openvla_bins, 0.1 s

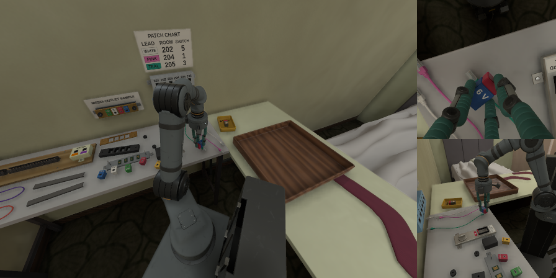R -54 23 825, 0 72 69, -67 52 -54, 34. Base. Head -69 44. Camera 1558, 0 -72 -69

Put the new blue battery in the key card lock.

128 128 128 128 156 154 0 128 128 128 128 128
